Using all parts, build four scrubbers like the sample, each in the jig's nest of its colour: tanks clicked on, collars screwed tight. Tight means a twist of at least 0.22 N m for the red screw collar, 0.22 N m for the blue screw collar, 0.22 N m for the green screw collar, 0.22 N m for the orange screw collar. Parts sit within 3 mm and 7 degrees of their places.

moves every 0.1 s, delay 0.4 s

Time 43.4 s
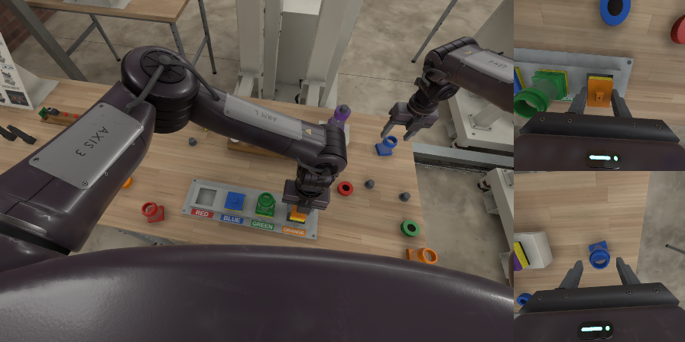C563 R609657362500600500599500486062e595554294 L525662301498600493598500480043e462557308 E502562

R498506498501500500467 L499502499503499499500
L498504498505500499500
L499506498505500499500
L499506498503500499500
L499504499
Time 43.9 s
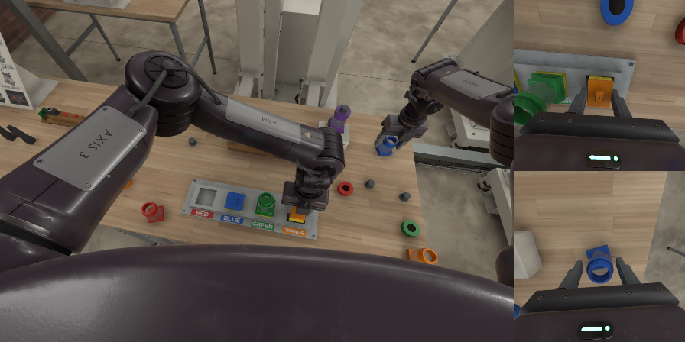C563 R609666361500600500599500487062e591561295 L525663301499600495598500481043e461558308 E502562

hold
R498499497 L498500499
hold
hold
hold
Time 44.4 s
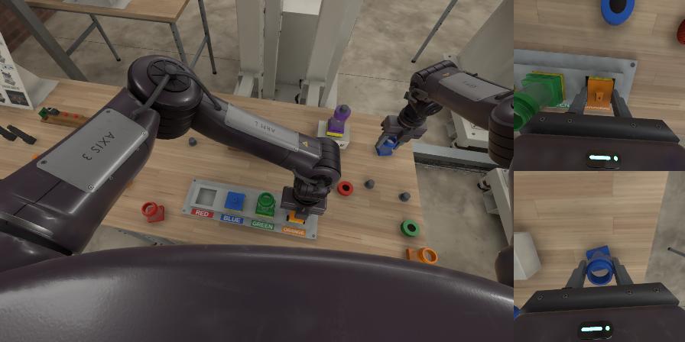C563 R609666362500600500599500487043e591561295 L525666301500600500598500481043e462559308 E502562

L499499499500500500529
hold
hold
hold
hold
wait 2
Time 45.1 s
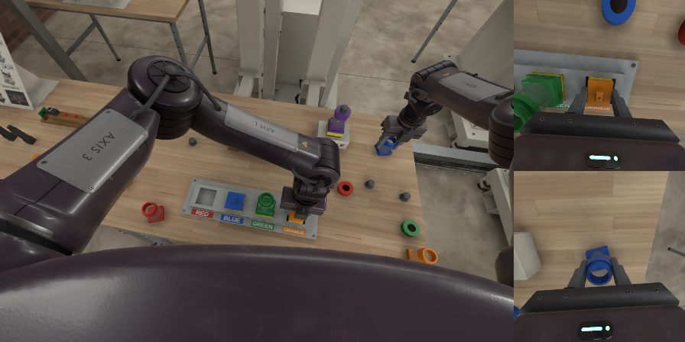C563 R609666362500600500599500487043e591561295 L525666301500600500598500481051e462559308 E502562

hold
L499495499
L499486500
R497495497 L497475502
R495487496 L493464505501499500500
R489481493500501499500 L489459510502497500500
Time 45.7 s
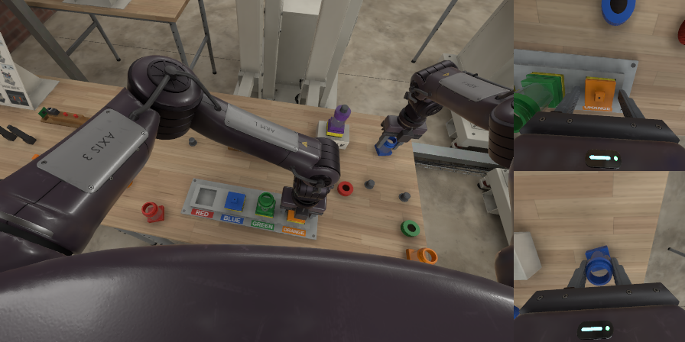C563 R609666362500600500599500487043e591561295 L525665301500600500598500481072e462559308 E502562

R478478488 L484460516502495500500
R467480485500502500500 L479469522503494500500
R458483482500503501500 L473482530504493500500
R453487480499503500500 L468493536504491500500e472490503
R452488480499502500500 L466501540504490500500e473494502
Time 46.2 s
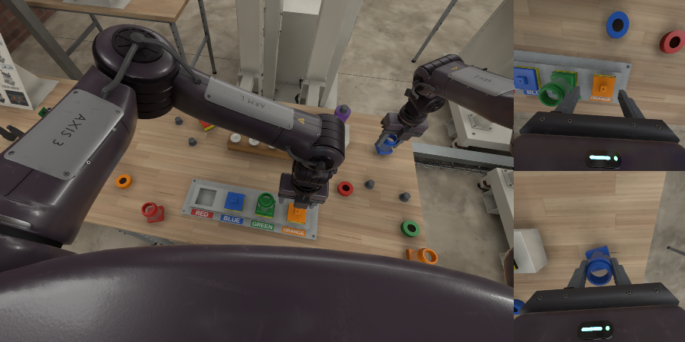C563 R603660359501600500599500486043e597555292 L521647306501600503599500485072e454548311 E502562

R451488481500502500500 L465505541505490500500e474499501
R452488480500503500500 L465506540505490500500e478501500
R452489479499503500500 L465506539505490500500e480500499
R452488480500503501500e493498508 L465505540506490500500
R452487480500502501500 L465505540506490501500
